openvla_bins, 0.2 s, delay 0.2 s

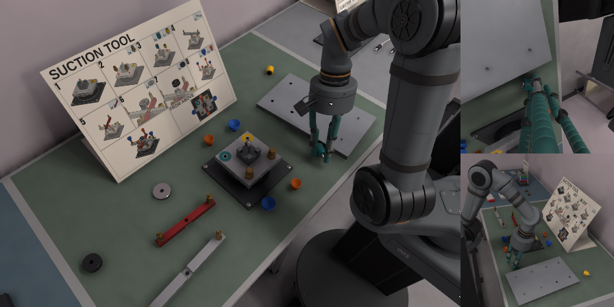R 240 -3 792, 6 79 61, 95 13 -28, 29. Camera 675, 0 -58 -82

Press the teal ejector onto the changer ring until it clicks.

113 122 130 129 159 173 0
